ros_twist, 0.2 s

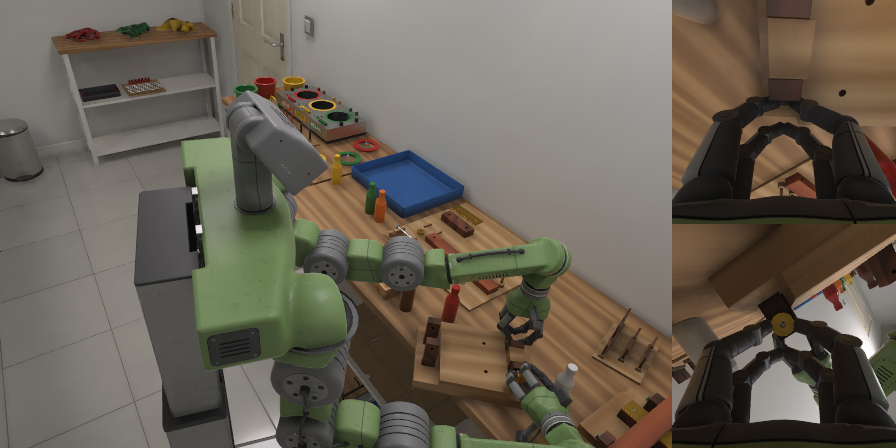R 586 -169 80, 29 91 -29, -76 40 51, 20, tips 18 -19 146, 18 17 146, -18 6 143, -18 -6 143. L 634 -57 69, -1 1 -100, -89 46 1, 6, tips 19 11 144, 18 -11 145, -18 -4 146, -18 5 145. Base. Camera -41 -665 961, 25 76 -59, 96 -29 4

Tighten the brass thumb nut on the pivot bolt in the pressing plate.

right_twist: {linear: {x: 0.013, y: -0.008, z: -0.005}, angular: {x: 0.35, y: 0.66, z: 0.00}}
right_gripper: {position: 0.006}
right_thumb: {thumb_x: -0.001, thumb_y: -0.051, thumb_z: 0.017}
right_index: {index_x: 0.000, index_y: 0.069, index_z: 0.028}
right_middle: {middle_x: 0.000, middle_y: 0.044, middle_z: 0.021}
right_ring: {ring_x: 0.000, ring_y: -0.044, ring_z: 0.021}
left_twist: {linear: {x: 0.000, y: 0.000, z: 0.000}, angular: {x: 0.00, y: 0.00, z: 0.00}}
left_gripper: {position: 0.000}
left_thumb: {thumb_x: 0.000, thumb_y: 0.000, thumb_z: 0.000}
left_index: {index_x: 0.005, index_y: 0.002, index_z: -0.002}
left_middle: {middle_x: 0.000, middle_y: 0.000, middle_z: 0.000}
left_ring: {ring_x: 0.000, ring_y: 0.000, ring_z: 0.000}
cmd_vel: {linear: {x: 0.000, y: 0.000}, angular: {z: 0.00}}
